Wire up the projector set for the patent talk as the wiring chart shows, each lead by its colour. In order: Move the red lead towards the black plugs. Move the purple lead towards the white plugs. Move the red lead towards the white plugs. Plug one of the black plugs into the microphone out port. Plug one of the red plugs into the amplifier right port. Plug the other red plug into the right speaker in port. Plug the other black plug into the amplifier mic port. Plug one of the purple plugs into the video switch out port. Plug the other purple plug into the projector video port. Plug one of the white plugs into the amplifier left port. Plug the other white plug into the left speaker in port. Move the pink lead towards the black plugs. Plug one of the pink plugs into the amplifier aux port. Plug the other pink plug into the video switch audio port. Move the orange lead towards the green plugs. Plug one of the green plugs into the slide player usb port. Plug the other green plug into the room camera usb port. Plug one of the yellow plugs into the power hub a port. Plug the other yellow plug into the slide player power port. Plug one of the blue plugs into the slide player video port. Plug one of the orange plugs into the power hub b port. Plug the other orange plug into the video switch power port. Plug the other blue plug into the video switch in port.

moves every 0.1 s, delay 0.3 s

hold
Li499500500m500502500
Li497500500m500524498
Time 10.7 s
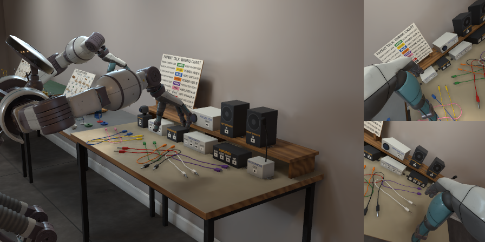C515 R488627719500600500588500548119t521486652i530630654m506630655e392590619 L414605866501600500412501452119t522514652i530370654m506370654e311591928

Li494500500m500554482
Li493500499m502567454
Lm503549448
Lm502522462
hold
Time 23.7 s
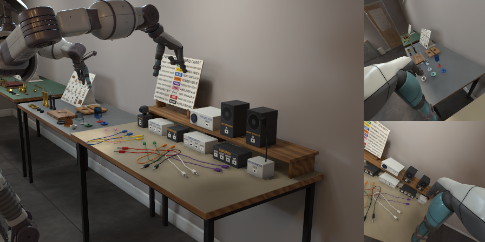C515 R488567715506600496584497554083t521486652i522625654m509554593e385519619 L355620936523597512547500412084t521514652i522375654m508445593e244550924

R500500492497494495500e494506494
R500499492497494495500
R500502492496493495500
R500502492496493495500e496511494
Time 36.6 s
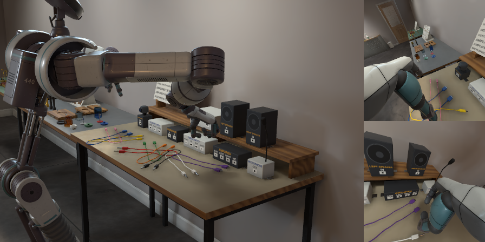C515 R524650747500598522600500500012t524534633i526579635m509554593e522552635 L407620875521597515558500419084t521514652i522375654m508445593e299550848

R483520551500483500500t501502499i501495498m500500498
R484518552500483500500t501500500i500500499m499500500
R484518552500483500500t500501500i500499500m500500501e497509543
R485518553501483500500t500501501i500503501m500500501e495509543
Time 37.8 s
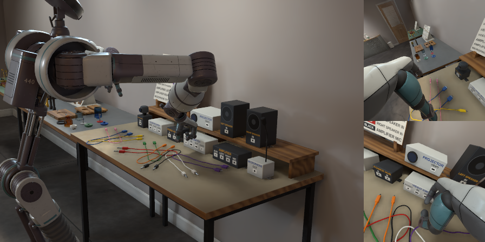C515 R503673809487598515576500565008t524538634i526578635m509554593e517563689 L407620875521597515558500419084t521514652i522375654m508445593e299550848

R500509502
hold
hold
hold
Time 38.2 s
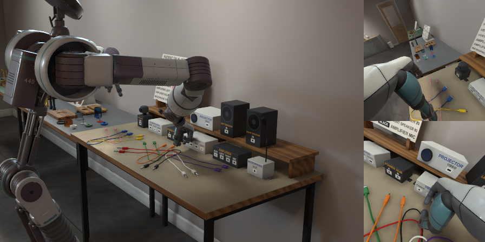C515 R500681815486598515572500569008t524538634i526577635m509554593e514569694 L406620875521597515558500419084t521514652i522375654m508445593e299550848

Ri500502501
R501501501i499502501
R500502503499499501500
R498505507499497501500
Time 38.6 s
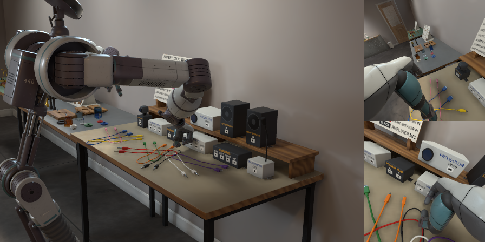C515 R500682815486598515572499569007t524538634i527577635m509554593e514570693 L406620875521597515558500419084t521514652i522375654m508445593e299550848

R495508512499495500500
R495512513500494500500i500502500
R496515511500495500500
R499516506
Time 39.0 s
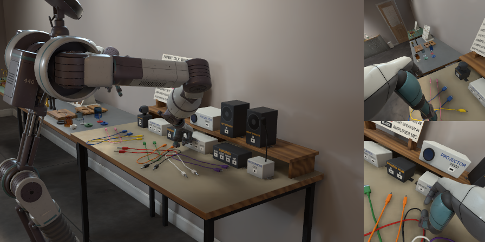C515 R499683817486598515570500571008t524538634i526578636m509554593e513571696 L406620875521597515558500419084t521514652i522375654m508445593e299550848

R501513503i499503500
R503508500499500501500
hold
R504502500
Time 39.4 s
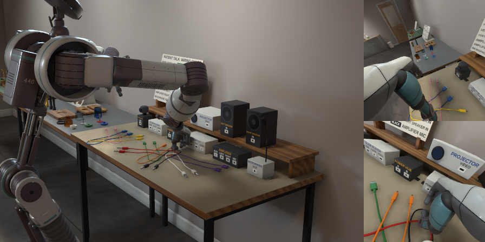C515 R496689821485598514566499575008t524538634i526578635m509554593e511575699 L406620875521597515558500419084t521514652i522375654m508445593e299550848

hold
hold
Rt499503500i500497500
Rt500504500i501495500
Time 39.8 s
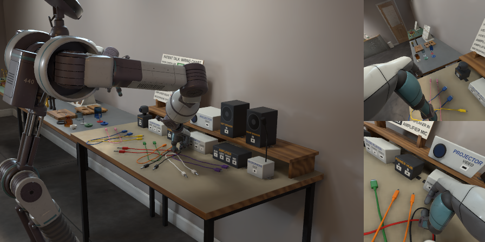C515 R496690821485598514565499576008t525538633i526578635m509554593e511575699 L406620875521597515558500419084t521514652i522375654m508445593e298550848

hold
Rt500503500i501495500
Ri500495500
hold
Rt499503500i500495500
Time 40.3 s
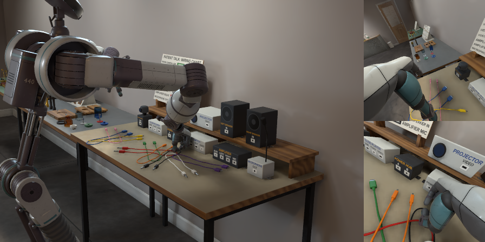C515 R497690821485598514566500575001t525542633i527573635m509554593e511575699 L407620875521597515558500419084t521514652i522375654m508445593e299550848

Ri501495501
Rt500503501i501495500
Rt500503501i501495500
Rt500504501i500496499
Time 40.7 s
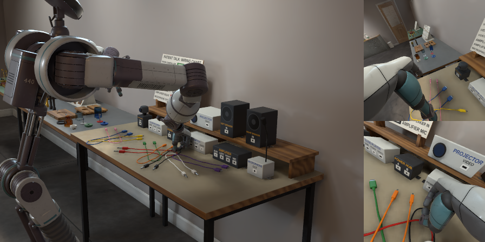C515 R497690821484598514566500575000t524545632i527567635m509554593e511575699 L406620875521597515558500419084t521514652i522375654m508445593e299550848

hold
Rt500504500
Rt501504498i501495497
Rt502514492i503485490m500500497
Rt504524485i505477482m500499496
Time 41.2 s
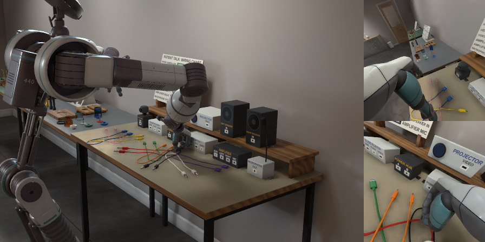C515 R497690821484598514566500575000t524547633i528564636m509554593e511575699 L406620875521597515558500419084t521514652i522375654m508445593e299550848

Rt505527482i506475479
Ri506475479m500500496
Rm500500496
Rm500500496
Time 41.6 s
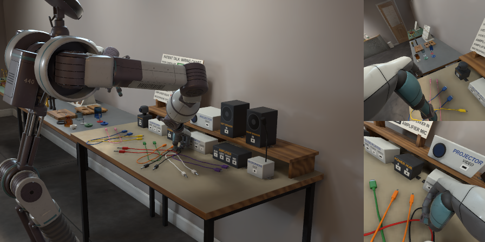C515 R497690821484598514566500575000t524548633i528564636m509554589e511575699 L406620875521597515558500419084t521514652i522375654m508445593e299550848

Rm500500496
Rm500500496
Rm500500496
Rm500500497
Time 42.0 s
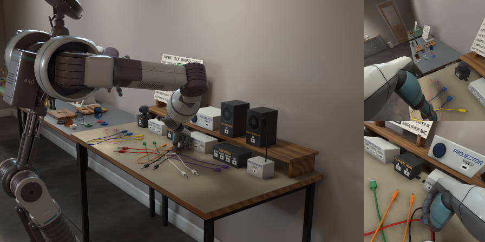C515 R497690821484598514566500575000t524548633i528564636m509554584e511575699 L406620875521597515558500419084t521514652i522375654m508445593e299550848

Rm500501497
hold
R502500499m500502498
R501496498500501500500
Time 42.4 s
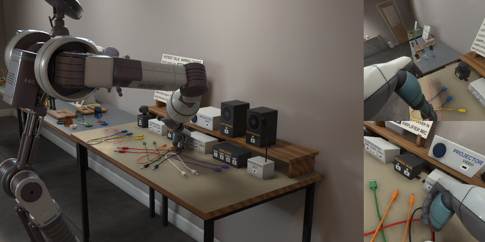C515 R497690821484598514566500575000t524548633i528564636m509555580e511575699 L406620875521597515558500419084t521514652i522375654m508445593e299550848

R500488496500502500500e503489497
R498477495500502500500t505526483i506475480
R497467492500503500500t504522487i505478484m500500499
R495461490500503500500t503519489i504481486m500501497
R493457489500503500500t502515492i503485489
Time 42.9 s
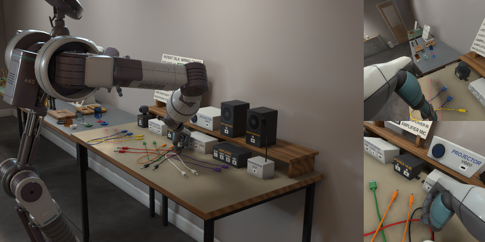C515 R497687820485598514567500574000t524548633i528564636m509556578e512571698 L407620875521597515558500419084t521514652i522375654m508445593e298550848

R494455489500503500500t503517491i504484488m500500499e506467488
R493456489499503501500t503519489i504481486m500499502
R494455488499503501500t504522487i505479484
R493456487t504524484i505477481
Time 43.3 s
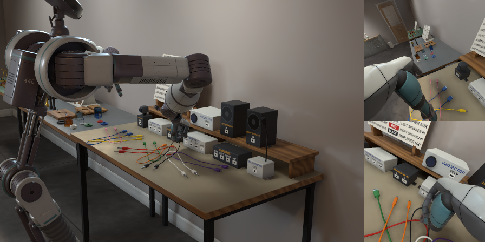C515 R495671816486598515570499572000t524548634i528564636m509557576e515560692 L407620875521597515558500419084t521514652i522375654m508445593e298550848

R492455487t505527483i506475479m500500501
R492455487t505528482i506474478e502465486
R492456486t505528481e501465485
R492456485e500466483
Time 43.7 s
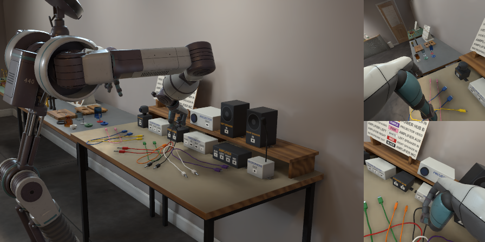C515 R492653811486598516572500569000t524548634i528563636m509556578e517548686 L406620875521597515558500419084t521514652i522375654m508445593e299550848

R492455486i506473477e499468482
R492455486e498468482
R492456486e497470483
R493455488e496469483
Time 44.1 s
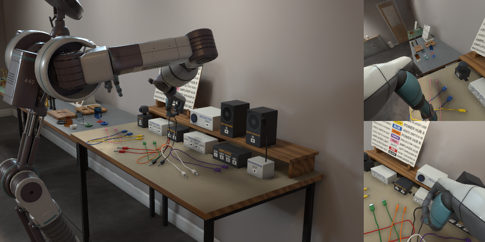C515 R489636805486598515572500569000t524548634i528564636m509556578e517535679 L407620875521597515558500419084t521514652i522375654m508445593e298550848

R494454490e495470484
R495454492e494471485
R496453494e493470485
R497453495
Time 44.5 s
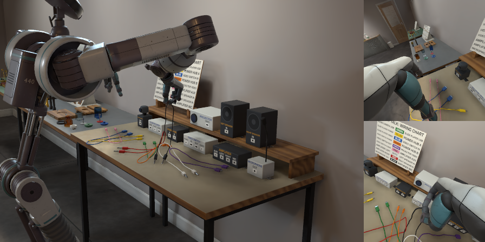C515 R486618800486598515572500569000t524548634i528564637m509556578e516523672 L407620875521597515558500419084t521514652i522375654m508445593e299550848

R498453496
R498452497
R498453496e491475488
R498457496e491478489
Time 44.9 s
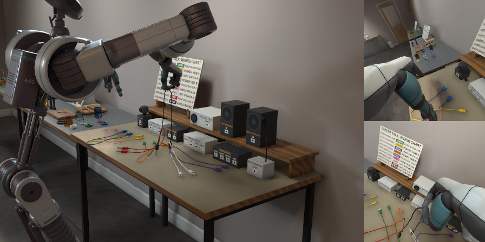C515 R484599797486598515572500569000t524548634i528564637m509556578e513512667 L406620875521597515558500419084t521514652i522375654m508445593e298550848

R498462497e493482490
R498471498e494487493 Le500500500
R499482498e496491495
R500493499
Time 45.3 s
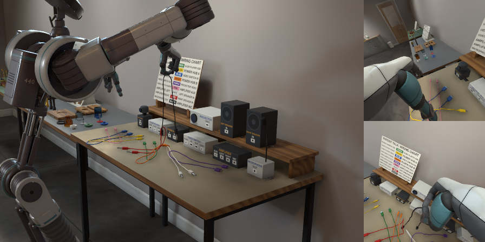C515 R483581796486598515572500569000t524548634i528564637m509556578e510503662 L406620875521597515558500419084t521514652i522375654m508445593e299549848

R500493501
hold
Rt504525484i505476480
Rt504521487i505479484m500501498
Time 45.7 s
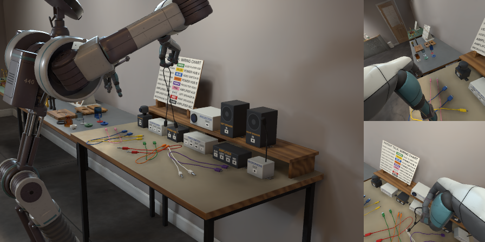C515 R483574795486598515572500569000t524548634i528564637m509556578e509501660 L407620875521597515558500419084t521514652i522375654m508445593e298550848

Rt503517490i504482487m500501497
Rt502514492i503485490m500500498
Rm500499501
hold
